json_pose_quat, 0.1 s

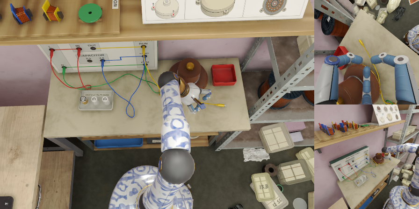R 438 -251 121, -4 -59 -81, -7 81 -58, 22, tips 0 -19 133, 17 9 133, -17 10 133. Base. Camera 55 -16 1129, 36 -4 -93, -13 -99 -1
{"arm": {"position": [0.438, -0.251, 0.121], "rotation": [0.029, 0.030, -0.951, 0.307], "gripper": 0.022, "thumb": [0.000, -0.019, 0.133], "index": [0.017, 0.009, 0.133], "middle": [-0.017, 0.010, 0.133]}, "base": [0.000, 0.000, 0.000]}

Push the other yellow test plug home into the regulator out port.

{"arm": {"position": [0.442, -0.275, 0.103], "rotation": [0.033, -0.049, -0.955, 0.289], "gripper": 0.023}}
